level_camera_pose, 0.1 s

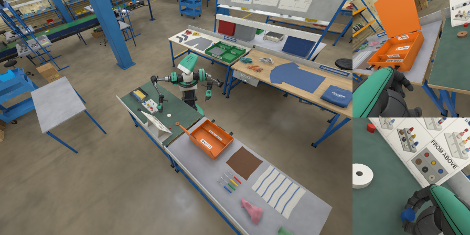R -412 1624 1454, 0 100 0, -45 0 -89, 19, tips 15 30 124, 24 64 126, 6 63 125, -10 42 57, -22 41 52. L 242 1473 1468, -19 98 -7, 13 9 99, 23, tips 15 -21 124, 15 -73 125, 6 -43 74, -10 -40 66, -21 -39 60. Base. Camera 1656, -9 78 62, 99 12 0
R397906614500600500455500411019t500500500i500500500m500500500r500500500l500500500 L560868617481598493513509599023t500500500i500500500m500500500r500500500l500500500 B500500500

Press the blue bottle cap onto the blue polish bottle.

R397901614500600500455500411004t502520493i498489497m500491497r499501499l500500499 L561868617481598493513509599022r500500499l500500499
